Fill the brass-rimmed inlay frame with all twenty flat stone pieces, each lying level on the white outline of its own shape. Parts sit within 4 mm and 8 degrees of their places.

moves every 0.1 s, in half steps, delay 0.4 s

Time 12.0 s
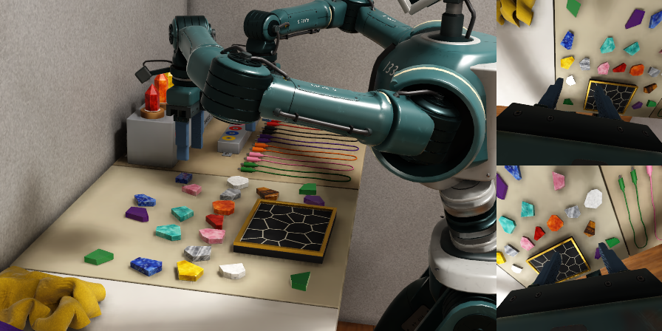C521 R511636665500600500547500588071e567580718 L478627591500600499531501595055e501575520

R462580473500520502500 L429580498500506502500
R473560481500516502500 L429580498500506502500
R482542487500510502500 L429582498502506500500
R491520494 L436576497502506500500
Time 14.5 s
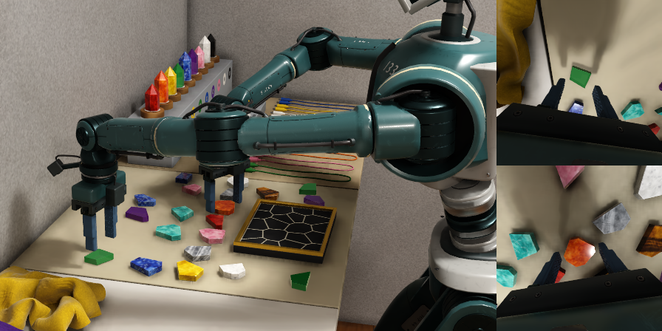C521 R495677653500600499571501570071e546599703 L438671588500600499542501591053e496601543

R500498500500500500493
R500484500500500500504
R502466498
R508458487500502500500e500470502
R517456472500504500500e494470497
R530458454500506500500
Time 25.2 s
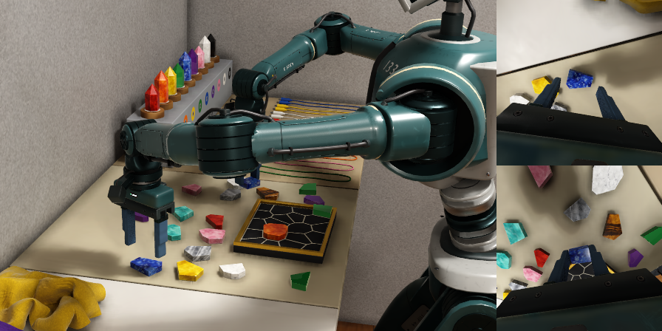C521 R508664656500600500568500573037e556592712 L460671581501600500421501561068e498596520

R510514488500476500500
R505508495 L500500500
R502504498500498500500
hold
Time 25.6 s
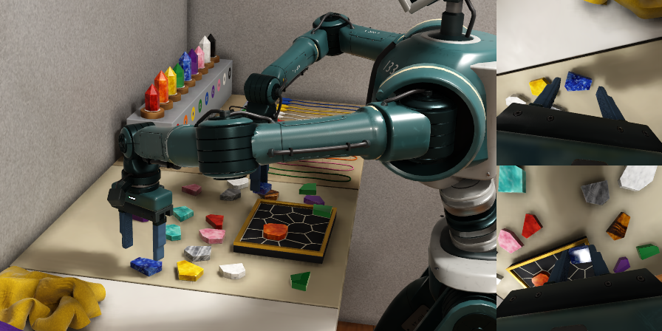C521 R514665650500600499533500595037e555592712 L459671580500600499420500559068e498597520

hold
R500508502 L500516500
R500518502 L500530500
R500524500 L498532500
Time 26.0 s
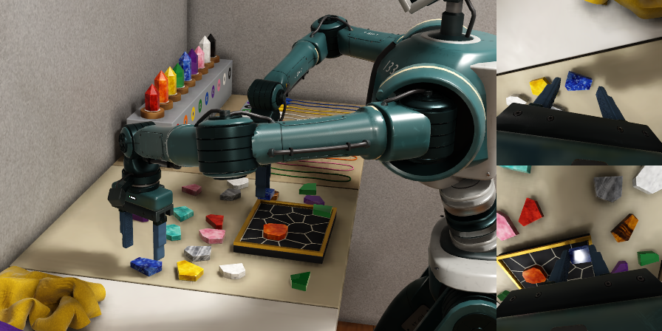C521 R516667649500600500522500598037e554594711 L459671580500600499420501559068e498596520

R500524500 L498526500
R500518500 L500516500
R500512500500500500510 L502510500500500500481
R500504500500500500506
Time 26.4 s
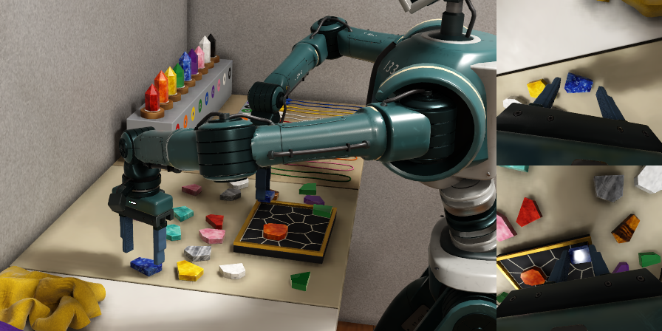C521 R516669649500600500522500598037e554595711 L459675580500600499420501559068e498598521

L500502500
hold
hold
L500500500500500500493
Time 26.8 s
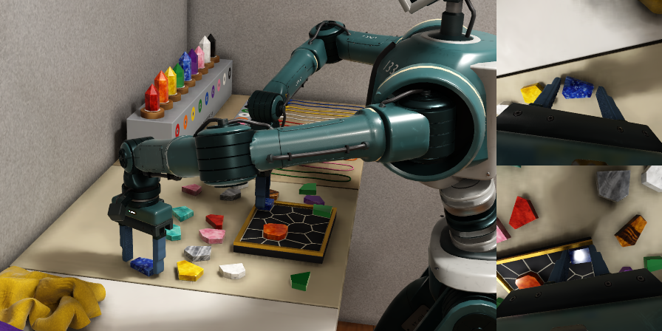C521 R516673649500600500522500598037e553597710 L459679580500600499420501559064e498600521

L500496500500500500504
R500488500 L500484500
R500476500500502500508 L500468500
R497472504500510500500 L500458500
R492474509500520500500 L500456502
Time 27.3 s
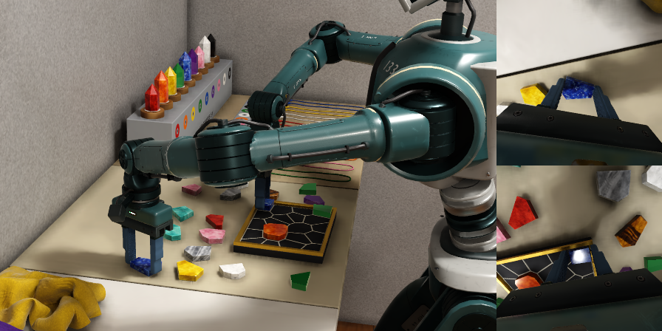C521 R516673649500600500522500598043e553597710 L459679580500600499420501559054e498600522

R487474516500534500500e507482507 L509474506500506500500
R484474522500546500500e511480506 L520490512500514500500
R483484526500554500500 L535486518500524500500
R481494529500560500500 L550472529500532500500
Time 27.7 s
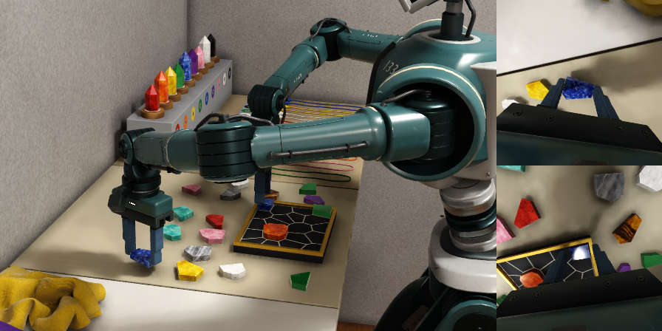C521 R515669649500600500525500597051e554595711 L459673580500600499420501559055e498598520

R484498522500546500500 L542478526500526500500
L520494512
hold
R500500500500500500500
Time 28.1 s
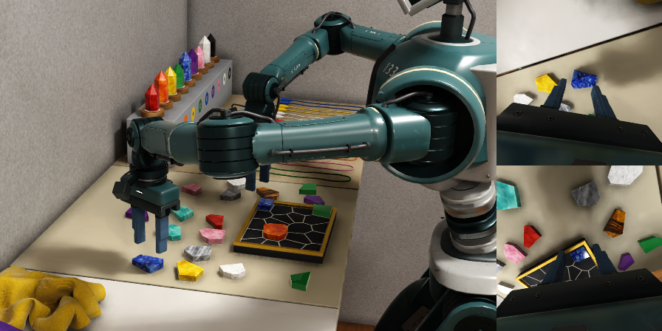C521 R512664653500600499555500583051e556592713 L464669583500600499426501568048e499596519

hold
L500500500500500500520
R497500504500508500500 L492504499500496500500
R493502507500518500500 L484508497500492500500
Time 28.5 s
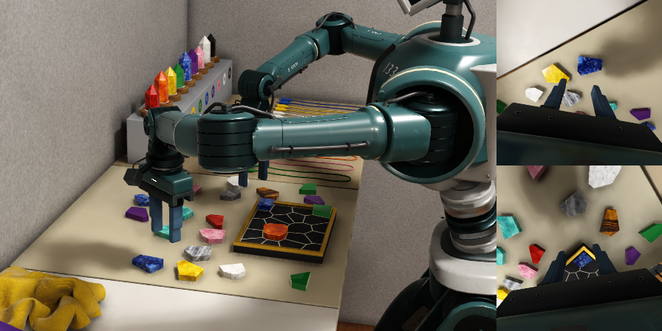C521 R510664656500600499571500570051e557592713 L469665586500600499435501576048e498594520

R489504514500530500500 L476518498500486500500
R486506520500542500500 L468526498500482500500
R484508524500550500500 L472524497500484500500
R483510526500556500500 L480516499500490500500
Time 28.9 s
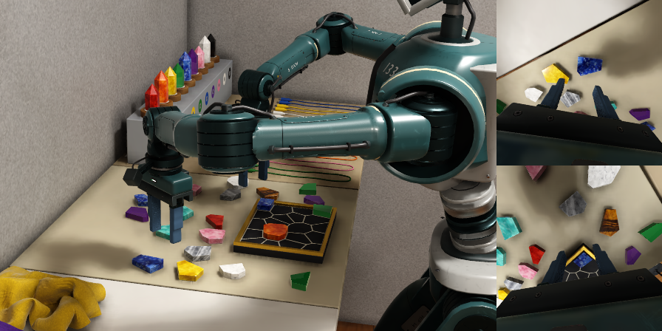C521 R510664656500600499573501568051e557592713 L469666586500600499434501575059e498594520

R483512528500558500500 L490508500
R481512529500560500500 L496504499500498500500
R481508529502560500500
R483504528502558500500e502496502 L500500500
